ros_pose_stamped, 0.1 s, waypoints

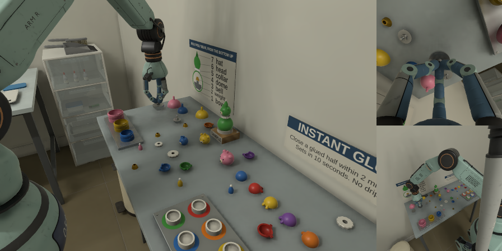R 434 356 876, 0 -1 -100, -42 91 0, 1, tips 0 -9 146, 8 5 146, -6 4 146. Base. Camera 145 -501 1239, 38 79 -47, 89 -45 -4
pose: {position: {x: 0.4338, y: 0.3560, z: 0.8761}, orientation: {x: 0.216, y: -0.976, z: 0.003, w: 0.001}}
gripper: {position: 0.0009}
thumb: {thumb_x: 0.0000, thumb_y: -0.0090, thumb_z: 0.1460}
index: {index_x: 0.0076, index_y: 0.0048, index_z: 0.1459}
middle: {middle_x: -0.0064, middle_y: 0.0038, middle_z: 0.1460}
base: {forward: 0.0000, left: 0.0000, turn_left: 0.000}

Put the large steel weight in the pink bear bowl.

pose: {position: {x: 0.3361, y: 0.3864, z: 0.8945}, orientation: {x: 0.215, y: -0.977, z: 0.001, w: 0.003}}
gripper: {position: 0.0007}
thumb: {thumb_x: 0.0000, thumb_y: -0.0007, thumb_z: 0.1420}
index: {index_x: -0.0022, index_y: -0.0021, index_z: 0.1393}
middle: {middle_x: 0.0040, middle_y: -0.0023, middle_z: 0.1391}
base: {forward: -0.0003, left: 0.0000, turn_left: 0.000}
